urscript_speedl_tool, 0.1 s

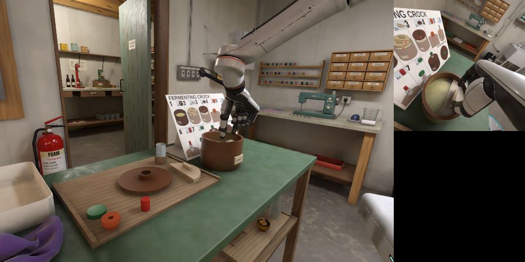R 134 195 772, -15 98 14, 68 -1 74, 31, tips 21 30 177, 22 104 178, 9 61 98, -15 59 85, -32 58 77. Camera 341, 1 25 97, 100 -5 0

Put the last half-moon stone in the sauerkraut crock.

speedl(in_tool([0.053, -0.088, -0.078, 0.04, -0.09, -0.69]), a=5)
rq_move(197)
set_thumb([0.000, 0.000, 0.000])
set_index([0.000, 0.000, 0.000])
set_middle([0.000, 0.005, 0.013])
set_ring([0.000, -0.005, 0.034])
set_little([0.000, 0.000, 0.000])
